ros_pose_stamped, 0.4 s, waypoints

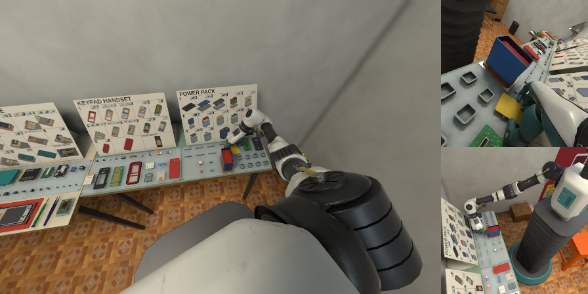R 444 -339 805, -3 0 -100, 12 99 0, 24, tips 16 20 107, 17 73 107, 6 44 73, -10 40 65, -21 39 58. Base. Head -29 54. Camera 58 -40 1506, 50 -28 -82, -48 -88 0
pose: {position: {x: 0.4441, y: -0.3395, z: 0.8046}, orientation: {x: -0.062, y: -0.998, z: 0.000, w: 0.017}}
gripper: {position: 0.0238}
thumb: {thumb_x: 0.0164, thumb_y: 0.0196, thumb_z: 0.1066}
index: {index_x: 0.0166, index_y: 0.0731, index_z: 0.1072}
middle: {middle_x: 0.0060, middle_y: 0.0438, middle_z: 0.0726}
ring: {ring_x: -0.0100, ring_y: 0.0402, ring_z: 0.0646}
little: {little_x: -0.0214, little_y: 0.0395, little_z: 0.0583}
base: {forward: 0.0000, left: 0.0000, turn_left: 0.000}
head: {pan: -0.500, tilt: 0.950}

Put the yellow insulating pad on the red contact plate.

pose: {position: {x: 0.4440, y: -0.3390, z: 0.8272}, orientation: {x: -0.062, y: -0.998, z: 0.000, w: 0.017}}
gripper: {position: 0.0084}
thumb: {thumb_x: 0.0164, thumb_y: 0.0222, thumb_z: 0.1056}
index: {index_x: 0.0171, index_y: 0.0697, index_z: 0.1066}
middle: {middle_x: 0.0060, middle_y: 0.0438, middle_z: 0.0685}
ring: {ring_x: -0.0100, ring_y: 0.0402, ring_z: 0.0602}
little: {little_x: -0.0211, little_y: 0.0396, little_z: 0.0548}
base: {forward: 0.0001, left: 0.0000, turn_left: 0.001}
head: {pan: -0.498, tilt: 0.951}
